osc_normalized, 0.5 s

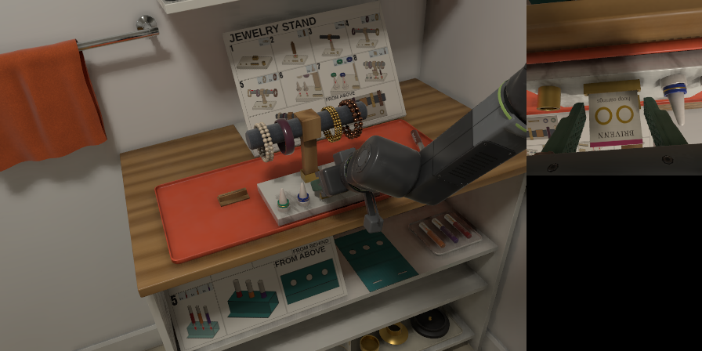R 403 345 56, 70 36 -62, -46 89 0, 62. Base. Camera -316 320 569, 81 18 -56, 15 -98 -11

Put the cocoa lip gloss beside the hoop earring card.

[-0.116, -0.130, 0.127, -0.014, 0.026, -0.014, -0.12, 0.000, 0.000, 0.000]
